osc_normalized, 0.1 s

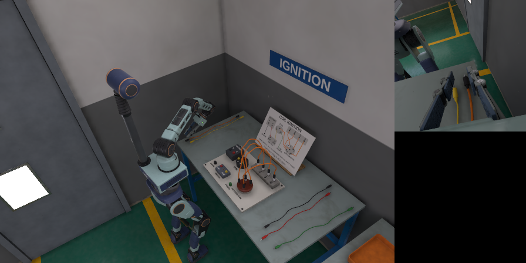R 375 309 72, -80 13 -58, 16 99 0, 34. Base. Camera -427 -1193 1518, 39 66 -65, 79 -60 -14

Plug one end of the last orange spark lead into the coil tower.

[-0.005, 0.014, -0.027, 0.002, 0.005, 0.005, 0.51, 0.000, 0.000, 0.000]
